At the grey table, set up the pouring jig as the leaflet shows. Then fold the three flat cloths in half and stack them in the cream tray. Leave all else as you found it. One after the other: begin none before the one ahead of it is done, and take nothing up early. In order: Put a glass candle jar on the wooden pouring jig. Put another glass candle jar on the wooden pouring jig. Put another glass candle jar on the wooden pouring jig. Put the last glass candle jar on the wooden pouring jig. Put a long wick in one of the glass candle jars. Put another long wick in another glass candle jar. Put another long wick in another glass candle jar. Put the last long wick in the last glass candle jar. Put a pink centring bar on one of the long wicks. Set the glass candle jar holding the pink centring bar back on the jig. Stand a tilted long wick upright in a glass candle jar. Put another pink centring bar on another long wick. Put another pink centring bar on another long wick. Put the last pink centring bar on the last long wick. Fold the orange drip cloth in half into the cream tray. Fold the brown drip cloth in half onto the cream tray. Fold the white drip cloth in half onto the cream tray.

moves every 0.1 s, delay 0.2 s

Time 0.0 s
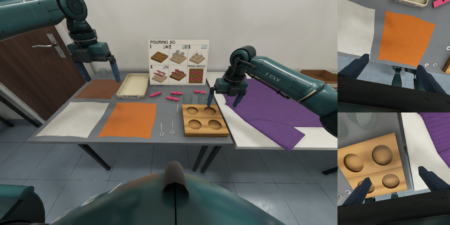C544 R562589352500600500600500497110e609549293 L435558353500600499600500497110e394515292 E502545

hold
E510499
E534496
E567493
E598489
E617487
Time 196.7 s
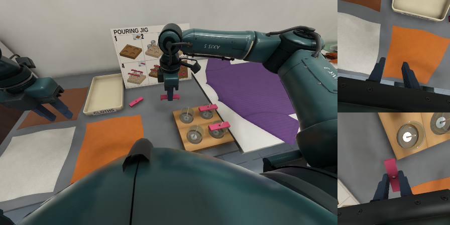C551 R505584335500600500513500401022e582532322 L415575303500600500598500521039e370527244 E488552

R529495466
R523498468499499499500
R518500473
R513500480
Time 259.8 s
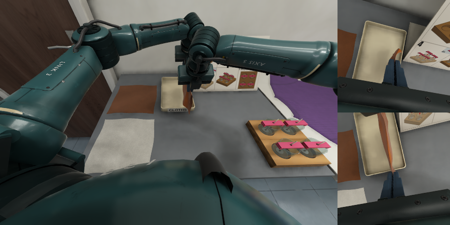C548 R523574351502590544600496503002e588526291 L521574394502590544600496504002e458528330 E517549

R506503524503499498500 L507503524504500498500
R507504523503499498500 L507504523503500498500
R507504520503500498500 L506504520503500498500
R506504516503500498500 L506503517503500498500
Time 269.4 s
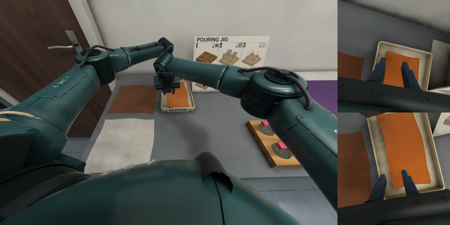C548 R501595370505591541600493502038e556538298 L500595413505589545600493502038e451541331 E517549

R511490504499501503504 L511491503501500503504
R509492503499501503500 L511492502501501503500
R507494502500501503500 L508493503501501503500
R506495502 L506495502
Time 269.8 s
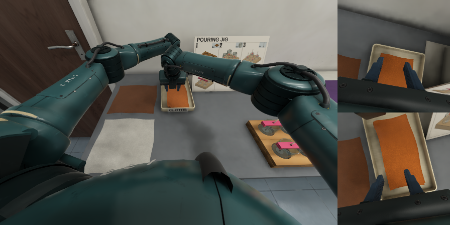C548 R506591371502591540600498501048e561536298 L505591415501588547600498501048e459539330 E517549

R504496501500500501500 L504497501501500501500
L502498501
R501500500499500500503 L501499501500500500503
L500500500500500500500
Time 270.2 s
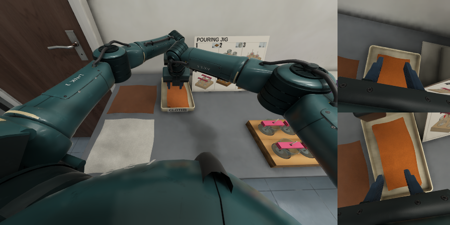C548 R508589372500591540600500500048e563536298 L508589415500588548600500500048e463539330 E517549

R499500500500500500500
hold
R500500500
hold
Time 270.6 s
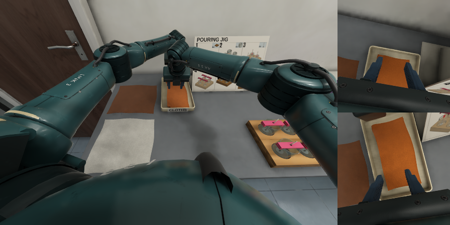C548 R508589372500592540600500500051e563536298 L508589416499588548600500500051e463539329 E517549

hold
B499501500
B497505500
B494510500
B490516500
B488521500
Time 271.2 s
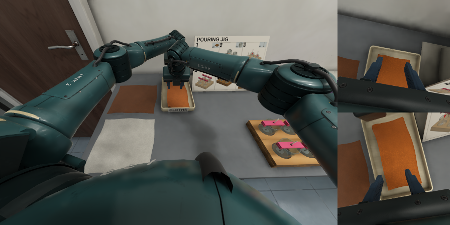C548 R508589372500592540600500500051e562536297 L507589416499588548600501500051e462538329 E517549

B485525499
B483528499
B481532500
B480534500
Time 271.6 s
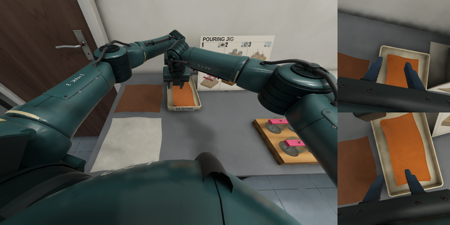C548 R508589372500592540600500500051e561536297 L507589415499588548600500500051e461539329 E517549

B480535499
B479536499
B479536500
B480535500
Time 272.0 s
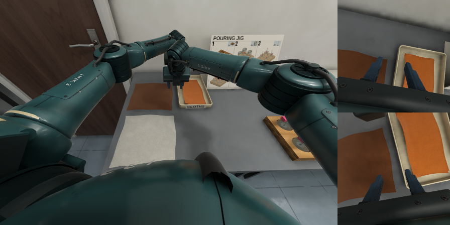C548 R508589372500592540600500500051e560536297 L507589416499588548600500500051e460539329 E517549

B481533500
B483530499
B484526499
B487523500
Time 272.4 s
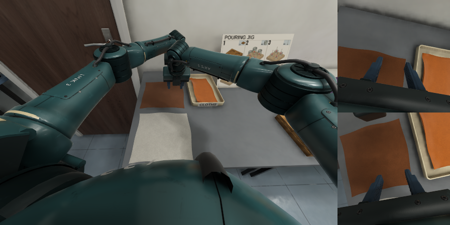C548 R508589372500592540600500500051e561536297 L508589416500588548600500500051e461539329 E517549

B489519500
B492513500
B495508500
hold
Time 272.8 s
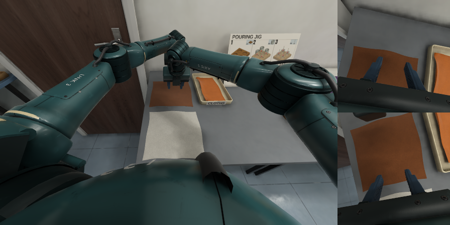C548 R508589372500592540600500500051e562536297 L508589416500588548600500500051e462539329 E517549

hold
hold
hold
hold
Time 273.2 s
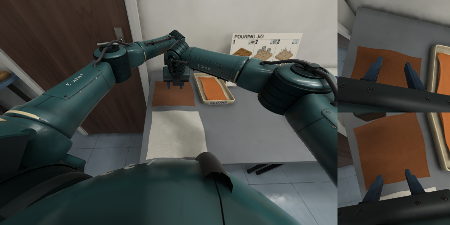C548 R508589372500592540600500500051e563536298 L507589416499588548600500500051e463539329 E517549

R500504500 L499504500
R499509501 L499509501
R498514502 L498514502
R498518502 L498517502
